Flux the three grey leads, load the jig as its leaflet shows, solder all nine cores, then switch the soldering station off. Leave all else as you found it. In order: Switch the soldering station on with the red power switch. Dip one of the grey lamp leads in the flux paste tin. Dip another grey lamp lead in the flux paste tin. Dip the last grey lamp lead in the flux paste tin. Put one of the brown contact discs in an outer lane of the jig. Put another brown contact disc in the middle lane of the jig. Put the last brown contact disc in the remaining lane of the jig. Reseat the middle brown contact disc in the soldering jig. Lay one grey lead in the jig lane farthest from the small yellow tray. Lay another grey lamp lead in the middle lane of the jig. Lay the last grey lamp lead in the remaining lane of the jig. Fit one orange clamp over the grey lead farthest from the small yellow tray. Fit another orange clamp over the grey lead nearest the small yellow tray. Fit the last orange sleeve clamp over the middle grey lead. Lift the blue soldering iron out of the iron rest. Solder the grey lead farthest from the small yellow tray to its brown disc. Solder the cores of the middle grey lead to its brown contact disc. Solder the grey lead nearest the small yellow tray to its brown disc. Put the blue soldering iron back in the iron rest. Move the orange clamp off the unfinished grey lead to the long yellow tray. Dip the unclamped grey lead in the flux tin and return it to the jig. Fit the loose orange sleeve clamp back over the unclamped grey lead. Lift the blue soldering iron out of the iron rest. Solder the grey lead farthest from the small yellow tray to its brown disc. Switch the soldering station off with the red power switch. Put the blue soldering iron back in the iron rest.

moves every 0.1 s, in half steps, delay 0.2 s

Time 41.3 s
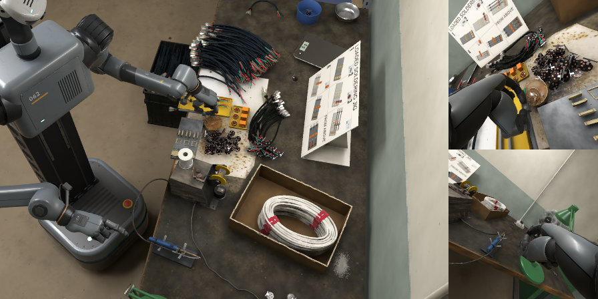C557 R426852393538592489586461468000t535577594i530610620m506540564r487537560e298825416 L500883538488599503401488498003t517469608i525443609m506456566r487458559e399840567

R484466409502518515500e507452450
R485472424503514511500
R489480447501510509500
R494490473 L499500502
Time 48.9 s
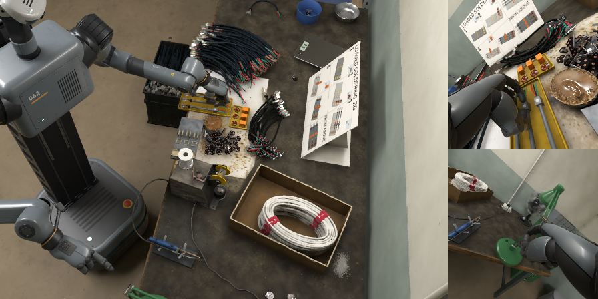C557 R420843368523597487585474454000t535577594i530610620m506540564r487537560e300810400 L514889557500600500400500498003t517469608i525441609m506456575r487460567e402837573

Lt501498499i500502498m500500498r500500498
L498500499m500500497r500500497
L500486500501500504500t501496500i500503499m500500497
L501472498501500509500i499504498m500500497r500500497
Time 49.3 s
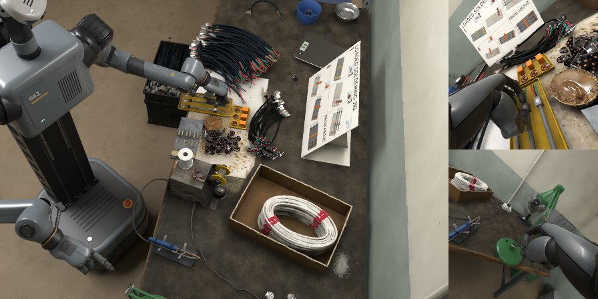C557 R420843368523597487585474454000t535577594i530610620m506540564r487537560e300810400 L514890557500600500400500498004t517470607i525442608m506456573r487460565e402837573

L495462484502502515500t500496499m500500497
L479464466503500518500t500495498i499505498m500500497r500500497
L461476448503500511500m500500497r500499498
L448492436501500504500t501493497i500506498m500500497r500499498
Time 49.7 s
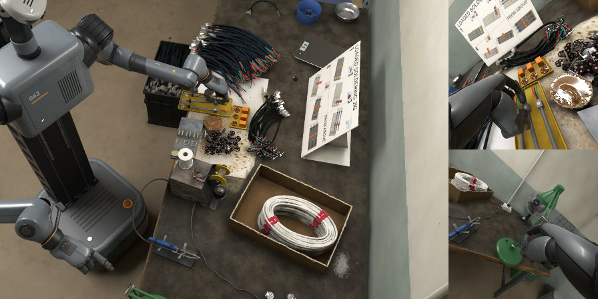C557 R420843368523597487585474454000t535577594i530610620m506540564r487537560e300810400 L512883554491600502400491498003t517470608i525443608m506456569r487460562e405837575

L444502431m500500497r500499498
L449506434e465504483
L461510448t501492497i499507497m500499498r500499498
L473514467
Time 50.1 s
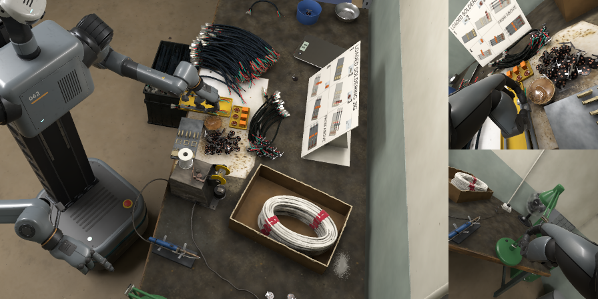C557 R420843368523597487585474454000t535577594i530610620m506540564r487537560e300810400 L501882540489599502401489498003t517469608i525443609m506456566r487459559e398838571

L486510483
Lm500500499r500499498
L500500500499500502500
hold
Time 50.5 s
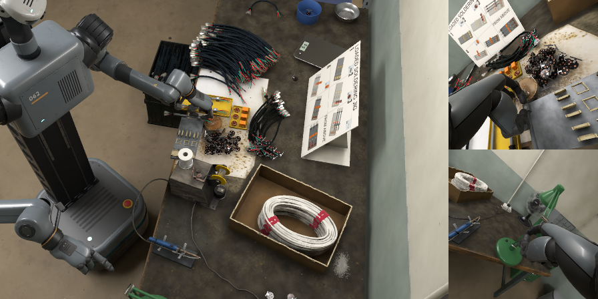C557 R420843368523597487585474454000t535577594i530610620m506540564r487537560e300810400 L497884536489599502401489498003t517469608i525444610m506455564r486458557e395838570

hold
L500502500494500500500
L500506500489500501500
L500508500487500502500
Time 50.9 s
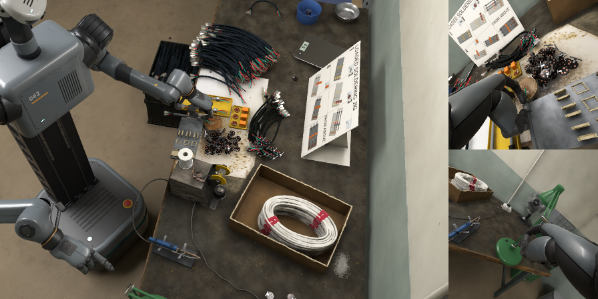C557 R420843368523597487585474454000t535577594i530610620m506540564r487537560e300810400 L497885535488599500401488498003t517469608i525444610m506455564r486457556e395838570

L500510500485500502500
L502510501489500501500
L499510502
L500506500498500499500
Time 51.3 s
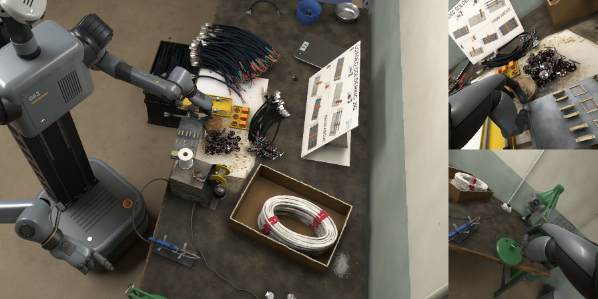C557 R420843368523597487585474454000t535577594i530610620m506540564r487537560e300810400 L497886535487599492401487499003t517469608i525444610m506455564r486457556e395838570

hold
hold
hold
hold
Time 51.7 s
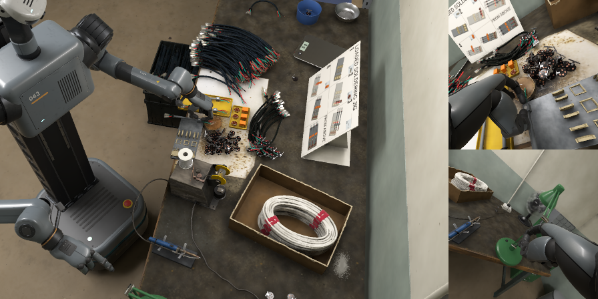C557 R420843368523597487585474454000t535577594i530610620m506540564r487537560e300810400 L497887535487599490401487500003t517469608i525444610m506455564r486457556e394838570

L507482511
L518468524
L537472549499500498500
L554484569
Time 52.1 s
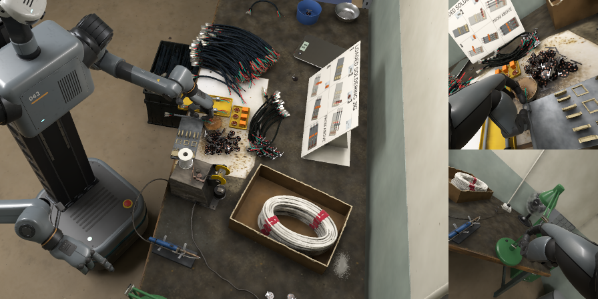C557 R420843368523597487585474454000t535577594i530610620m506540564r487537560e300810400 L498885537487599490401487499003t517469608i525444610m506455564r486457556e395838570

L561492579497500497500
L560498577
L545518558499498498500
L526536533
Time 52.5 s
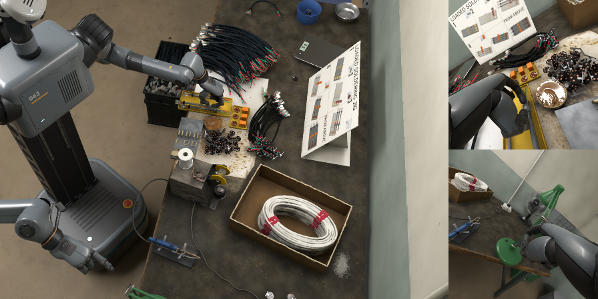C557 R420843368523597487585474454000t535577594i530610620m506540564r487537560e300810400 L510882551488599489401488500003t517469608i525444610m506455564r486457556e402836576

L510538514
L503526505
L500514500
L498504499
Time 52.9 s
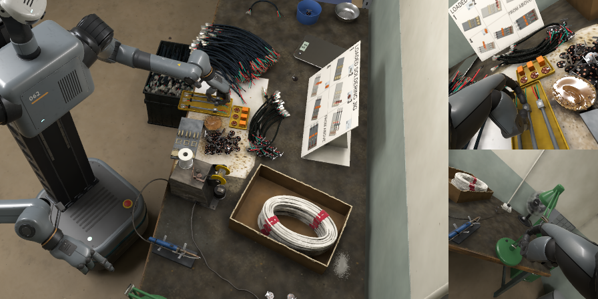C557 R420843368523597487585474454000t535577594i530610620m506540564r487537560e300810400 L515889557489599488401489499003t517469608i525444610m506455564r486457556e407836577

hold
hold
Lt501494497i500505497
Lt500498499i500502499
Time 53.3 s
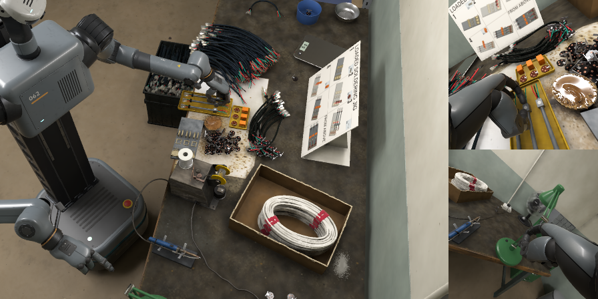C557 R420843368523597487585474454000t535577594i530610620m506540564r487537560e300810400 L515889557490599488401489499003t517469608i525444610m506455564r486457556e407836577

Lt500501500i500499500
Lt500502500i500498500
Lt500503500i500497500
Lt500503500i500497500
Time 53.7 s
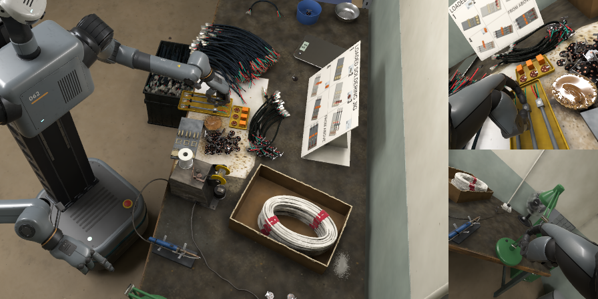C557 R420843368523597487585474454000t535577594i530610620m506540564r487537560e300810400 L515889557489599488401489499004t517470608i525443609m506455564r486457556e407836577

Lt500504500i501493500m500501504r500502504
Lt500501500m500500506r500501505
Lm500500506r500501505
Lt500498500m500500506r500501506
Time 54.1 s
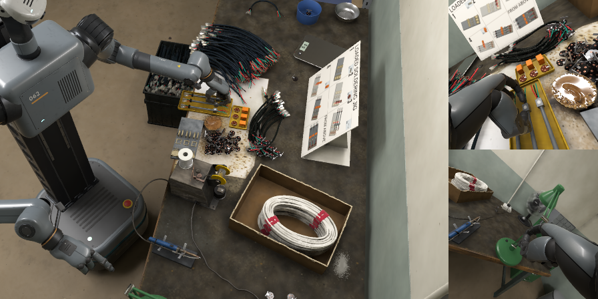C557 R420843368523597487585474454000t535577594i530610620m506540564r487537560e300810400 L515889557489599488401489499010t517474608i525438609m506456566r487458558e407836576

L500496500m500501505r500501505
L502482501r500501504
L501466504501502498500m500500502
L502462520509504492500
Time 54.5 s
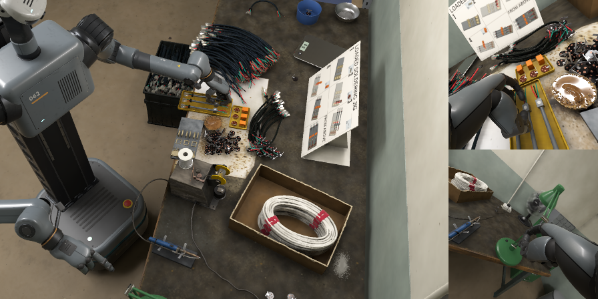C557 R420843368523597487585474454000t535577594i530610620m506540564r487537560e300810400 L515888557489599488401489499010t517472608i526435609m506456574r487460566e407836577

L502468536517506486500
L503486537517506486500
L502502528512506489500
L502508515506504494500
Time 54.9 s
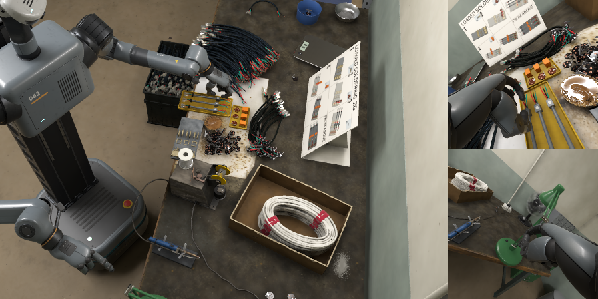C557 R420843368523597487585474454000t535577594i530610620m506540564r487537560e300810400 L516881563497600497400497502010t517472608i526435609m506456575r487460566e404833580

hold
hold
hold
hold
